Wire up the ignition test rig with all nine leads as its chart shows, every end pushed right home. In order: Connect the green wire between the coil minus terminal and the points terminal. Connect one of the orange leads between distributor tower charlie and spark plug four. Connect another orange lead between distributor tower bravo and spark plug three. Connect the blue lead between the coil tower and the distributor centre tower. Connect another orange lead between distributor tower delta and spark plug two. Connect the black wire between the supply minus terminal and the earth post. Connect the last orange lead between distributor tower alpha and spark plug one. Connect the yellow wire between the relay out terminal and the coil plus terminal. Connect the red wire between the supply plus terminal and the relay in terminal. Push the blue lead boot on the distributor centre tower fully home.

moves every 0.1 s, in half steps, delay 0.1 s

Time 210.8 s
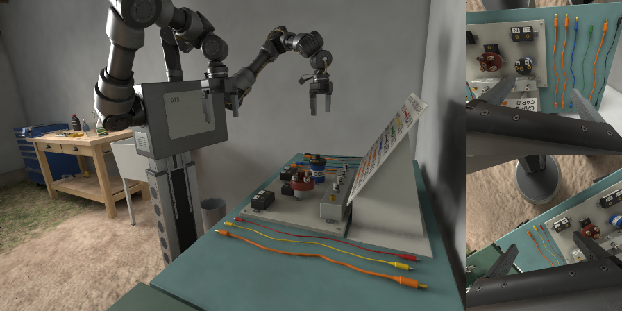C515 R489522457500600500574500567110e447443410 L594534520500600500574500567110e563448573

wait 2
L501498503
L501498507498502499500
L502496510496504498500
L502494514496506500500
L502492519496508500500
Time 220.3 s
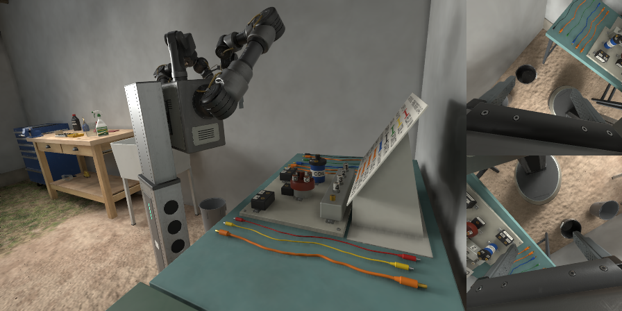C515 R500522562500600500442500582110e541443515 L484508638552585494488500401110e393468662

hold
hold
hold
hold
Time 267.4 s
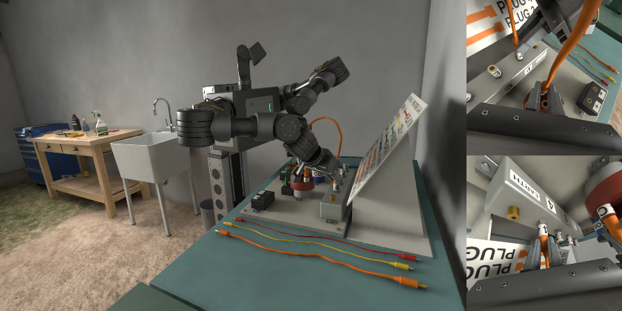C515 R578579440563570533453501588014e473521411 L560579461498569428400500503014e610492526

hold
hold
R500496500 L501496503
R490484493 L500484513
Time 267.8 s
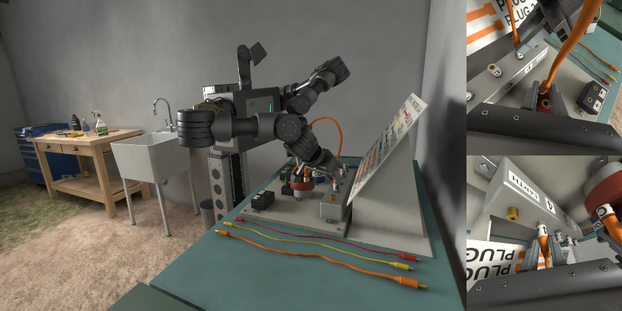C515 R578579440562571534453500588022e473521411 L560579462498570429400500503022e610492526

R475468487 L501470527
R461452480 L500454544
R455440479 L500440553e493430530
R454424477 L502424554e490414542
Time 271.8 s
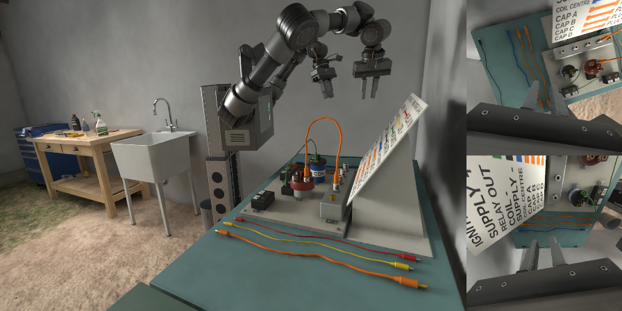C515 R623519481508596528404500528022e552458453 L606519530515595473412500452022e605447612

hold
hold
hold
R500504496488484501504 L492500507505494502504
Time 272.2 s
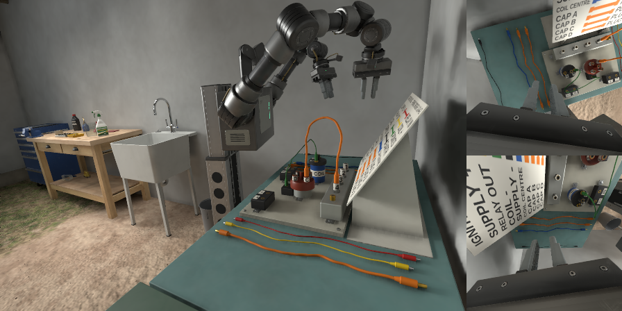C515 R623519481508596528404500528022e552458453 L607519531515595472412499452022e605447612

R502508495476468504500 L484500515511490505500
R507514499468460503500 L478502523512486508500
R513522501466456502500 L474506528514484508500
R522532501464454501500 L472514529517484510500
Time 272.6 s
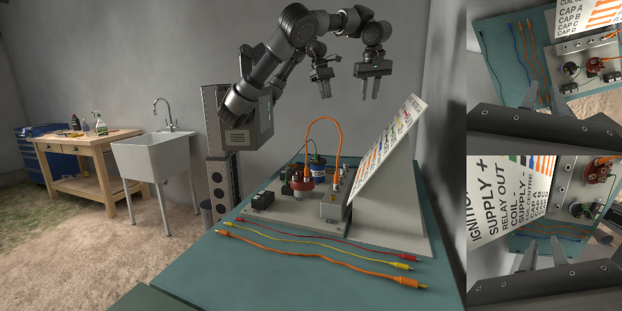C515 R623520480503599516401501510026e556455464 L604519533513597479415500447026e604446611

R531540503461452498500 L468524527518484513500
R542550510463454494500 L468538532518484515500
R553560520465454491500e538524546 L466550537519482515500
R561572530466454487500e546538534 L465564543520482518500
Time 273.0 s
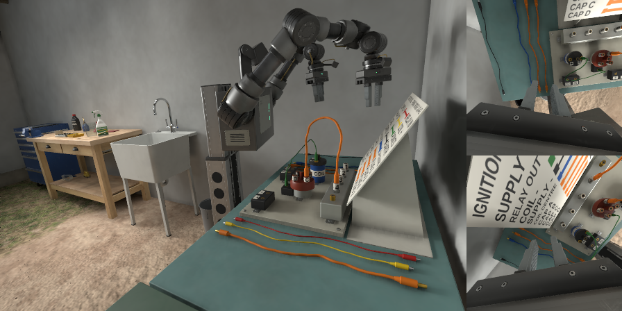C515 R629528481503600491403501477026e562455479 L598523539507599491422500437026e604447608

R567580535467454485500e549546531 L465580543522482519500
R571588541468454483500e554556527 L468594542521482521500
R575592547472456480500e556564528 L469604543521482523500
R573596551474458479500e554574520 L472610542520484524500
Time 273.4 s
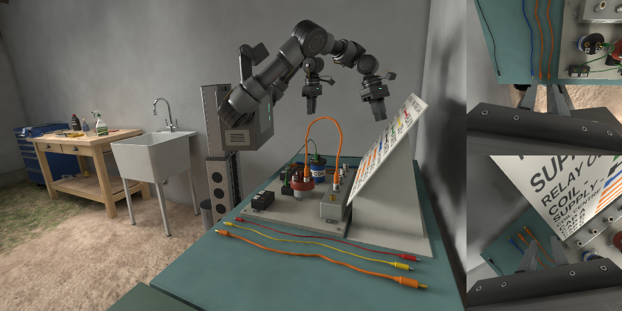C515 R642544488518594472415500447026e572464486 L590539547494600506431500427026e612455604

R572600555477460478500e555586519 L472616542520484524500
R566600552479464477500e551592514 L474618539518484524500
R561602550484468477500e548602506 L476622533518484524500
R550598540487472481500e542608495 L477618527515486520500
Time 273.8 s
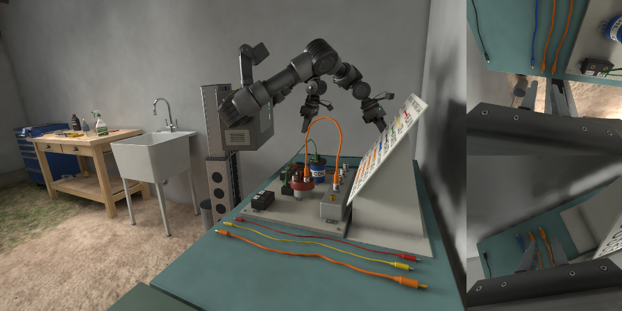C515 R657564498539585465434499425026e583481491 L585563556476595518440500420026e626473599

R540592529490478484500e532600493 L477608521510490516500
R529582518494486489500e522584495 L475590517507494510500
R522570510497492492500e515576491 L474572514504496506500
R514554502500496496500 L476550513
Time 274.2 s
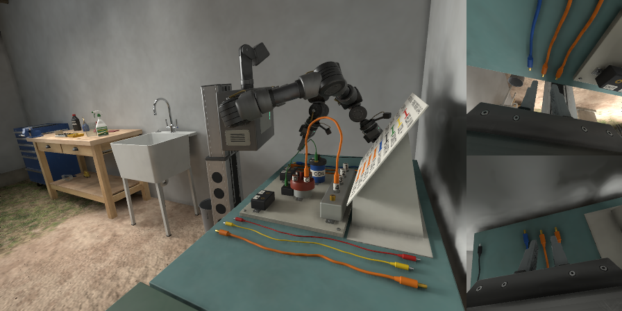C515 R666583505553577466447499415026e590501491 L580585561463590523447500415026e634494594

R510542498 L477534512
R508524497 L483518508500500500500
R503514499e502520495 L489510506
R500506500e501518489 L495504502
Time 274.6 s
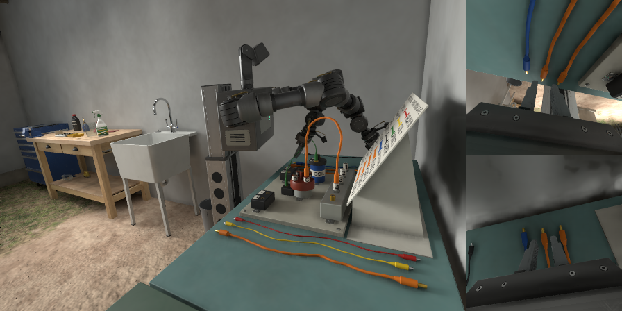C515 R668592505555576467448500414026e592509491 L575593563461589524447500415026e635502591

R501504498e502514495
Re501506498
hold
L499500502
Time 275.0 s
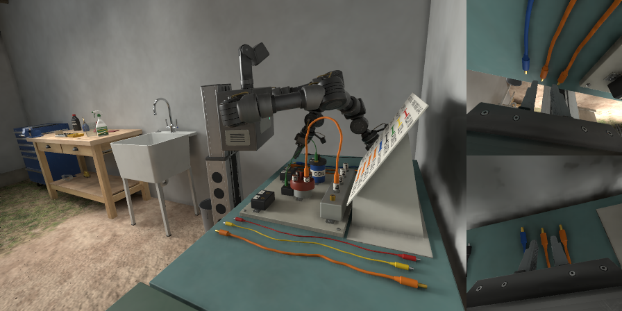C515 R668593505555576467448500414026e592512490 L575594563461589524447500415026e635503591

hold
hold
R511516496497500497500 L494516504510500518500
R521532492495500491500 L489532510520498533500e506556496
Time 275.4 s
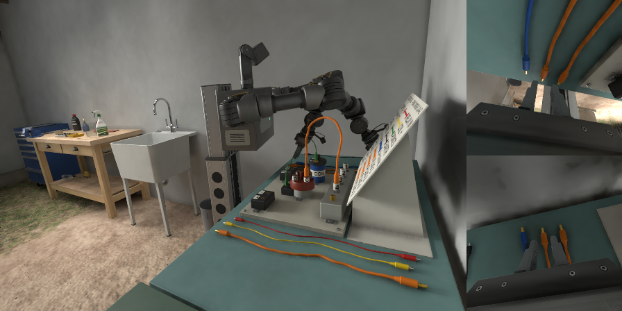C515 R668593505555576467448500414026e592512490 L575594563462589524447500415026e635503591

R526544490493500490500e504548511 L491542511523498537500
R524544491495500491500e503554503 L494540508521500531500
R513540495496500494500e502550501 L493534506513500519500
R505530498e502532501 L496528505
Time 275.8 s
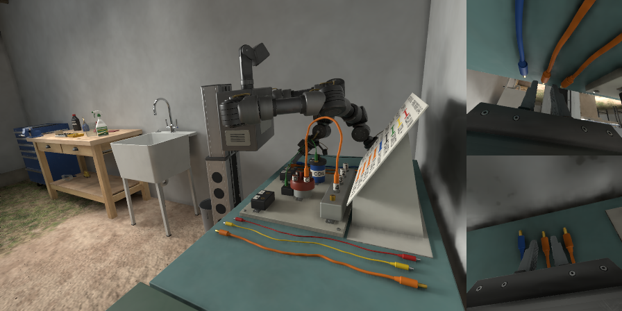C515 R673601504560572464448500414026e593521491 L573601565442574535448500415026e637515590

R500520500e499520502 L497520501501500503500
R497516501500500500474e498518499 L499516502500500500474
R500508500 L501508498
hold
